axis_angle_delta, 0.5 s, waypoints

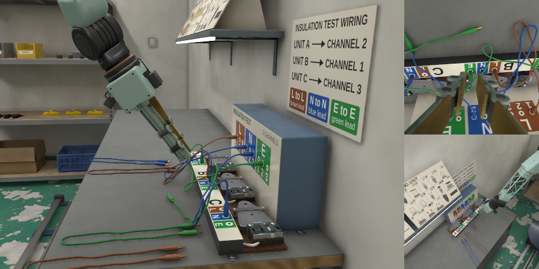R 690 616 146, 56 6 -83, 13 98 15, 21. Base. Camera 618 -262 404, 14 96 -24, 99 -14 1

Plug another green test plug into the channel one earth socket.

position: -1.6 -1.1 0.2; rotation: 0.40 0.60 -0.69 35.7
base: 0.0 0.0 0.0
